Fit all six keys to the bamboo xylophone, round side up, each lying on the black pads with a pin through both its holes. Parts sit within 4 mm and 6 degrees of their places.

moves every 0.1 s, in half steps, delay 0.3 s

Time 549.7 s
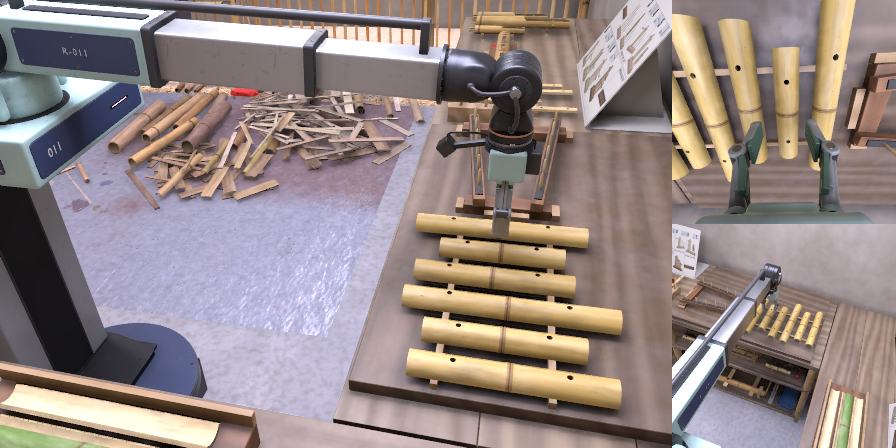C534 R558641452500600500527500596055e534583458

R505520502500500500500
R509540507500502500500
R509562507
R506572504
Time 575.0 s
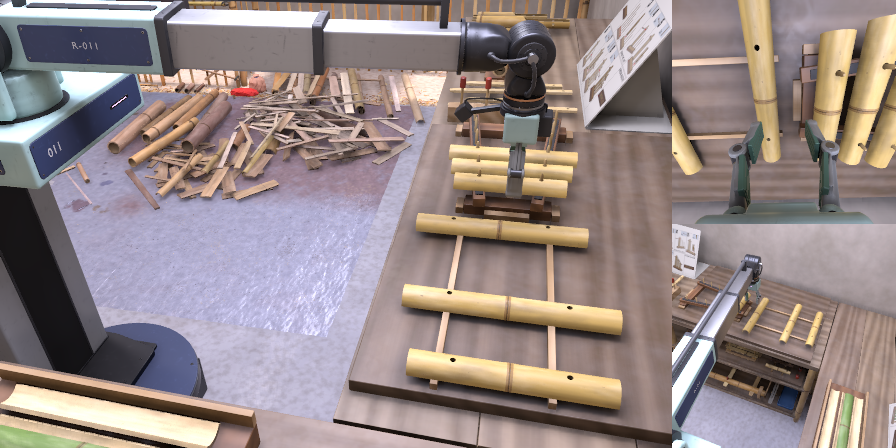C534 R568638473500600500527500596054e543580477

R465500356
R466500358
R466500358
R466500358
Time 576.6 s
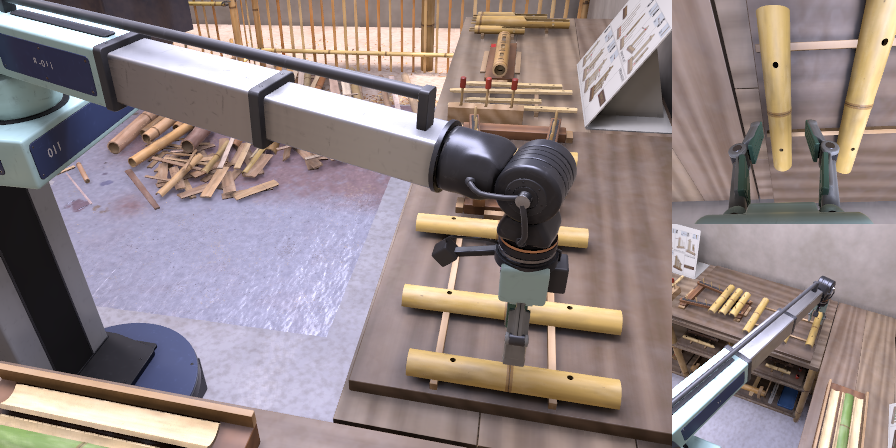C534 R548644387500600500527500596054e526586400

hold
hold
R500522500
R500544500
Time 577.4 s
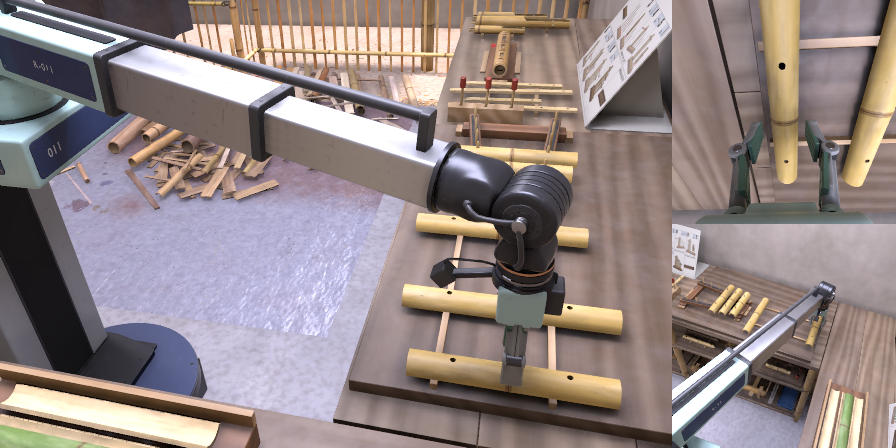C534 R548651386500600500527500596054e526591399

hold
R498502501500500500460
R498500501500500500460
R500500500500500500460
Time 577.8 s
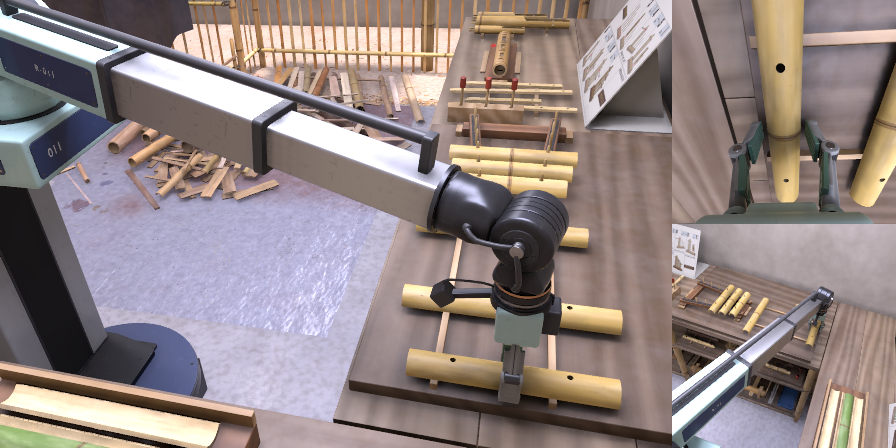C534 R548658386500600500527500596054e526598399

hold
R500500500500500500460
R500500500500500500490
R500500500500500500490
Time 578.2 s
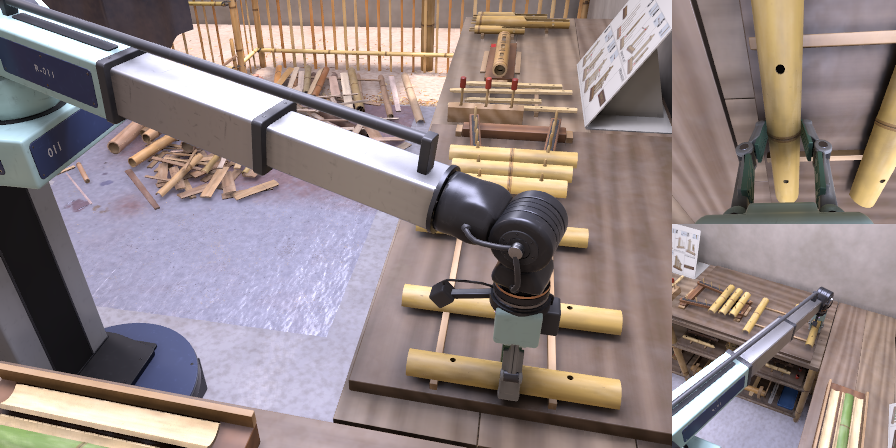C534 R548658386500600500527500596041e526598400

R500500500500500500490
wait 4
R500476500
R501448502
R504410514
R507390532
R515396565
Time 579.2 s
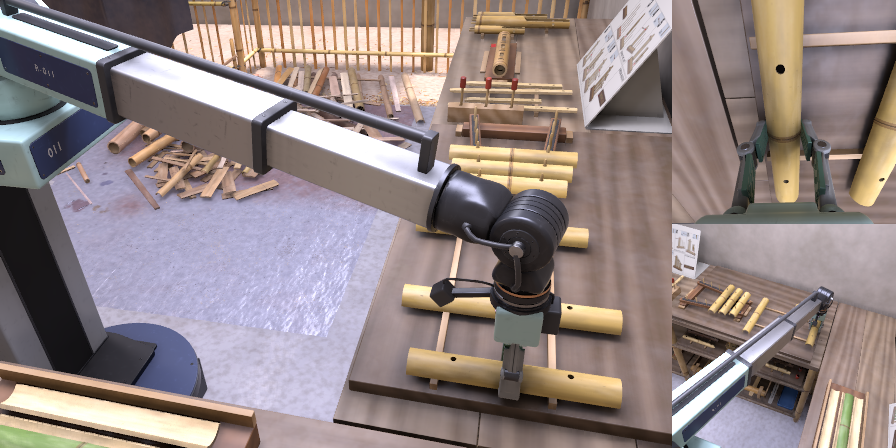C534 R548657386500600500527500596041e526598400

R522418597
R528450623
R534472638
R535488644
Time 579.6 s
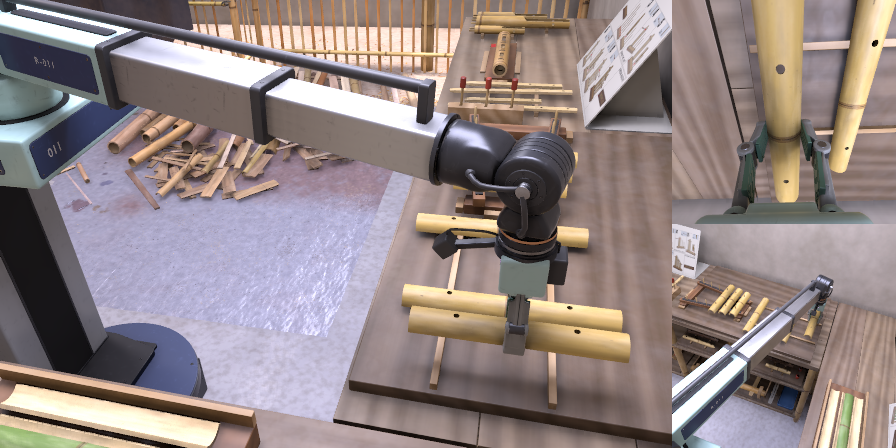C534 R549641392500600500527500596041e527584404

R535496646
R536500648
R536502648
R536502648
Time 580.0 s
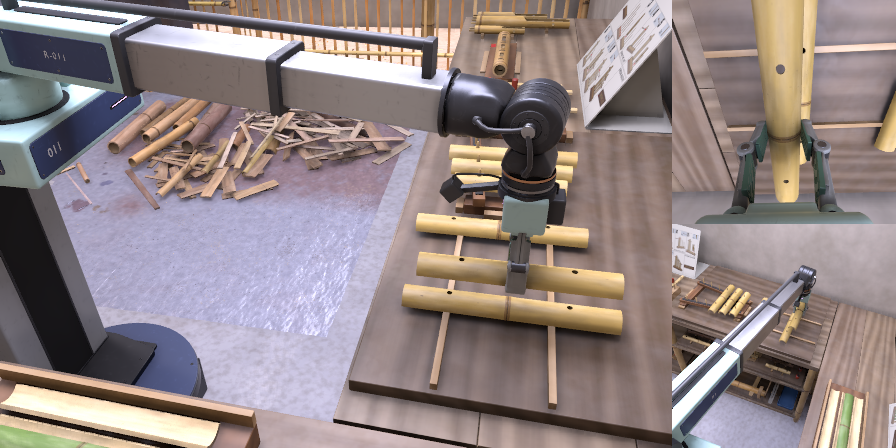C534 R554636414500600499527501596041e531578422

R534502648
R534500646
R534500646
R535500646
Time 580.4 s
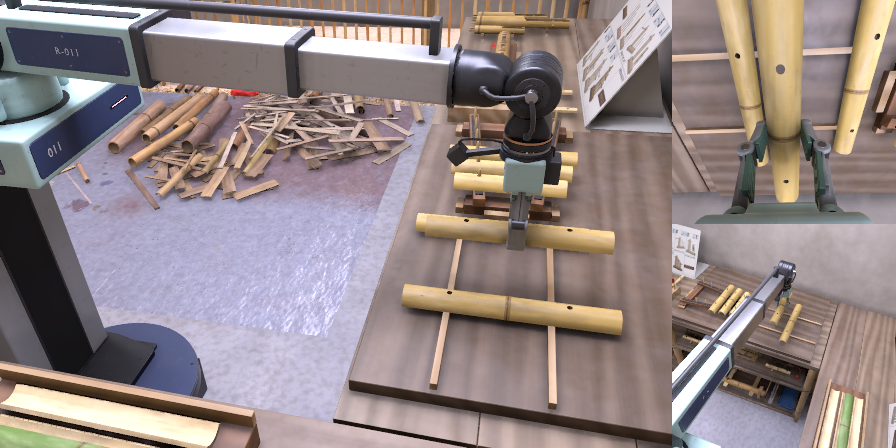C534 R560636438500600499527501596041e536578444

R536500648
R536500648
R536500648
R535502646
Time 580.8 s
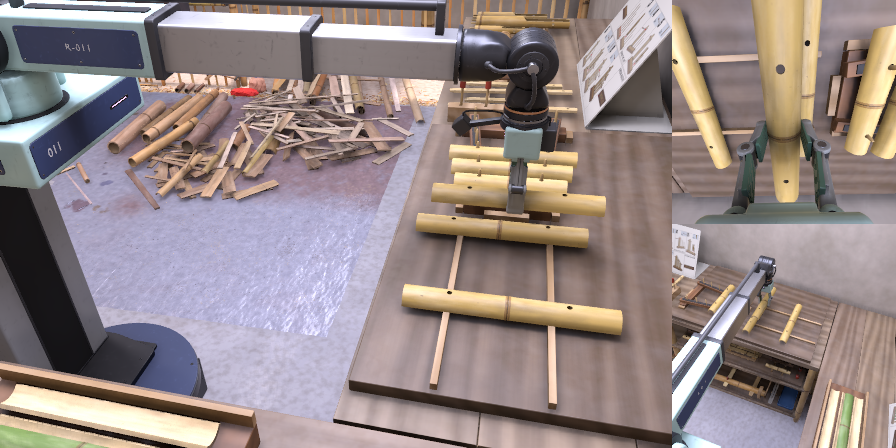C534 R566636462500600499527501596041e540578465

R534502646
R534502648
R534500648
R536500648
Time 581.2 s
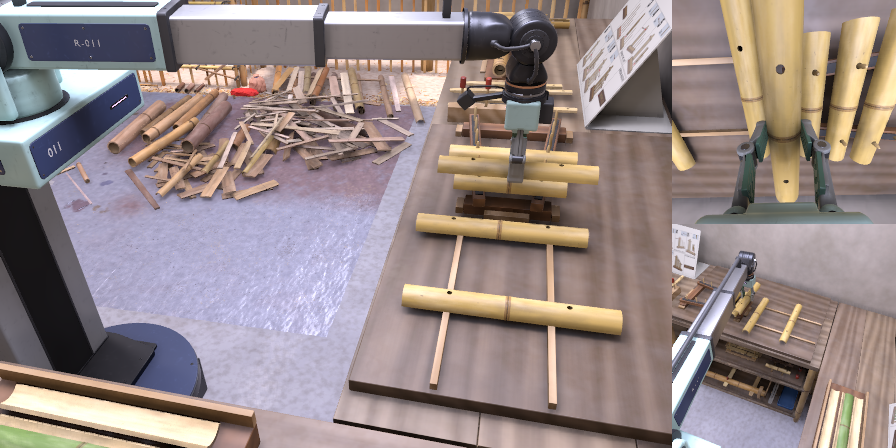C534 R572636486500600499527501596041e546578486

R535500646
R535502644
R532508636
R525516611500498500500
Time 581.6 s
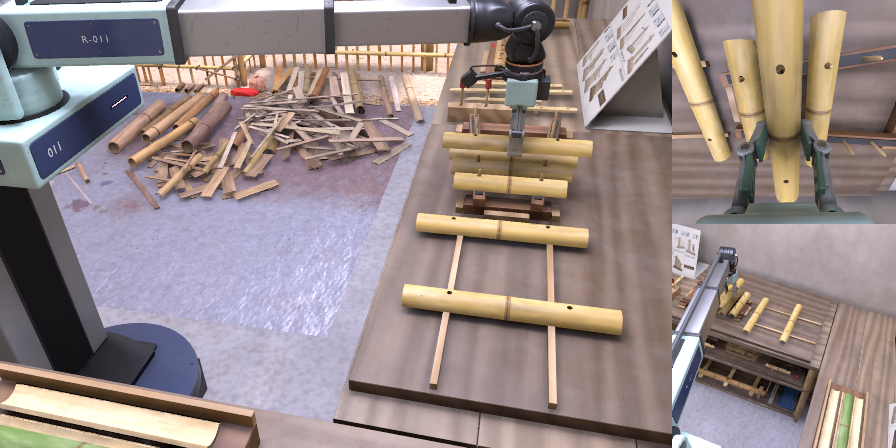C534 R577636509500600499527501596041e551579507

R519524581
R512520545
hold
hold
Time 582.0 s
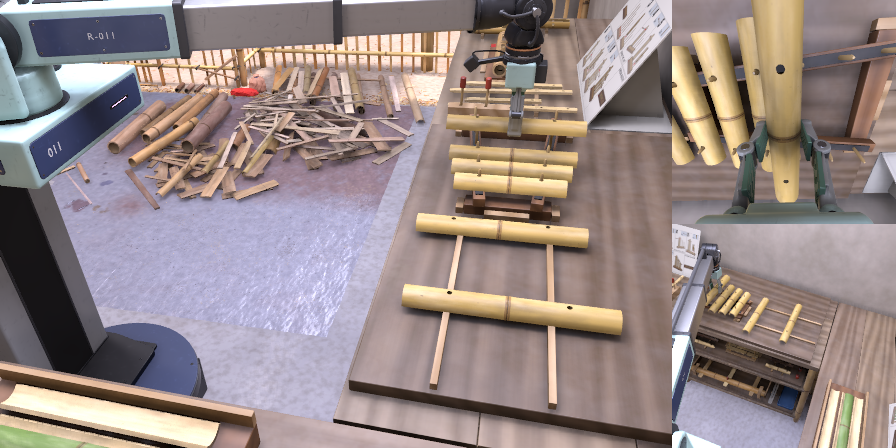C534 R582638530500600499526501596041e557580526

R501500502
hold
hold
R500514500
R500528500
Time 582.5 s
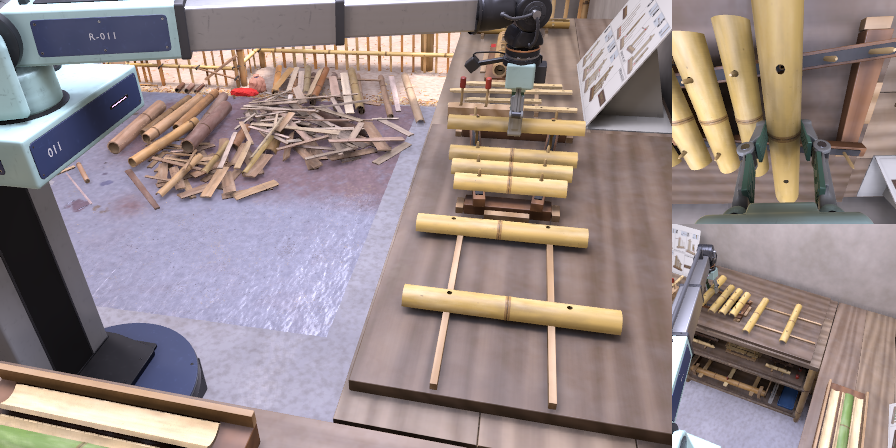C534 R583640534500600499526501597041e558582531

R500538500
R500536500
R499532498
R499528498
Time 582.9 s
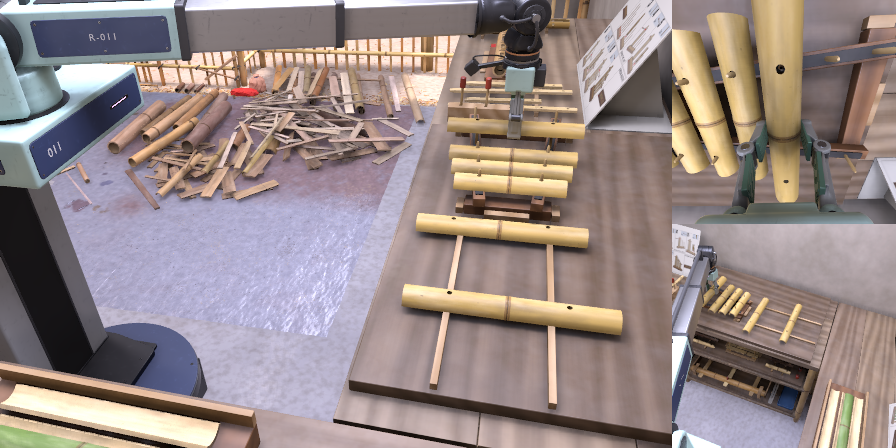C534 R583643534500600499526501597041e558583532

R500526500
R500524500
R500518500
hold
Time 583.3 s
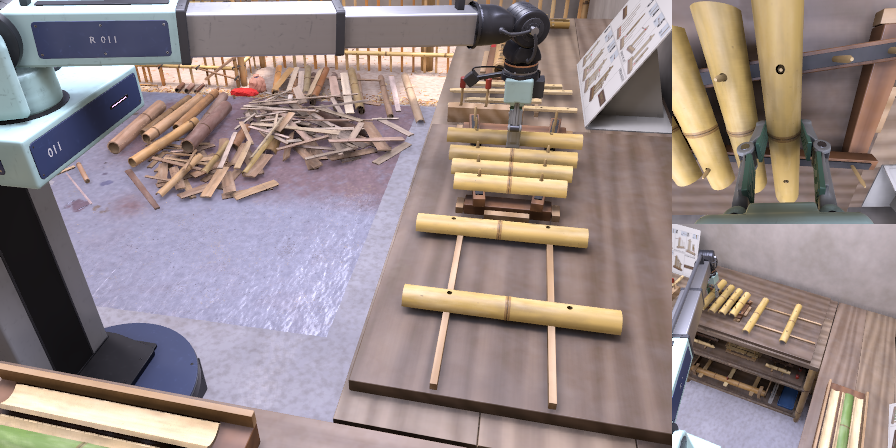C534 R583648534500600499526501597041e558588531

hold
hold
R500502500500500500510
R501502502500500500505
hold
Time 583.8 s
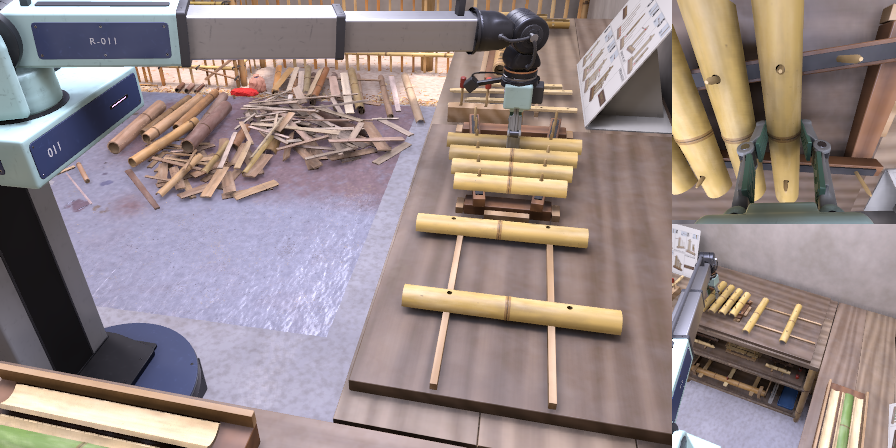C534 R583650534500600500526500597041e558591531

hold
hold
hold
hold
hold
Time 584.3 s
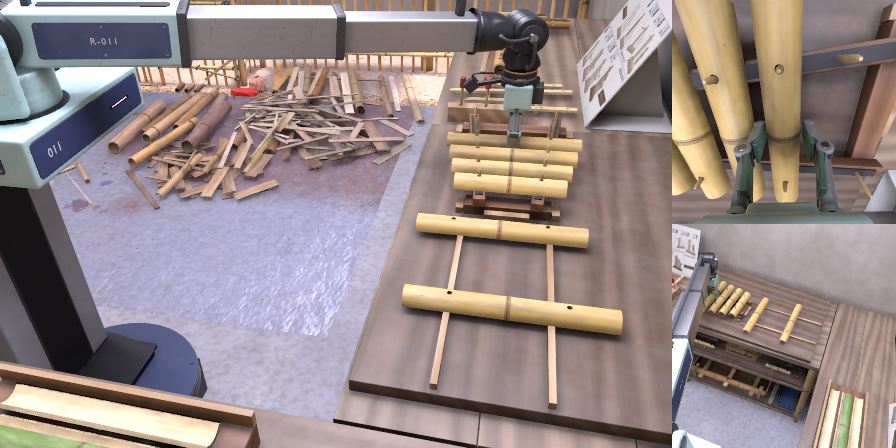C534 R583651534500600500526500597046e558591532

R500476500
R498452494
R489432468
R478432433500502500508
R467450397
R459472376
R456490365
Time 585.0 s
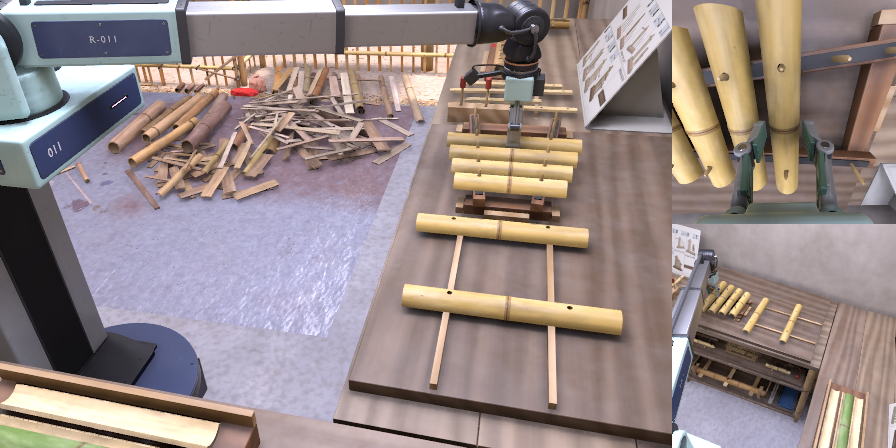C534 R583645533500600499526500597046e558586531

R454496361
R455498358
R455500358
R455500358
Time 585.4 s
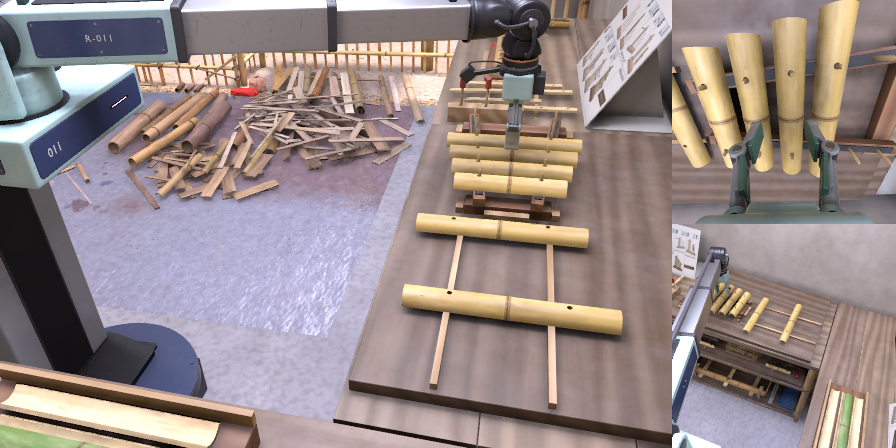C534 R577639515500600500527500596054e552581515

R454504359
R457516366500500500500
R459532378
R471546410
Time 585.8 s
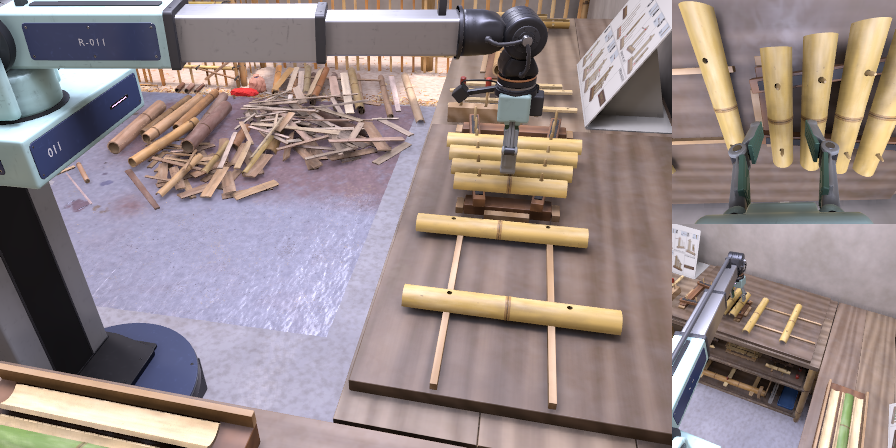C534 R570639492500600500527500596054e545580494

R482552442
R491540473
R497522488
hold
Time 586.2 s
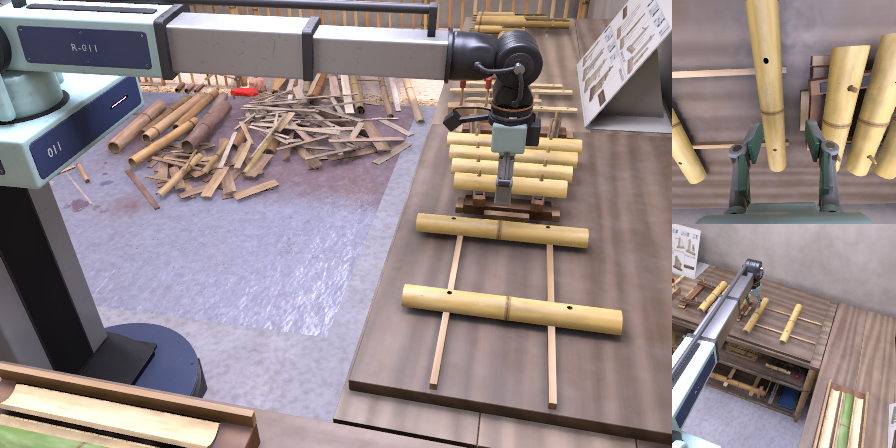C534 R563642472500600500527500596054e538584476

hold
hold
R500522500
R501544502
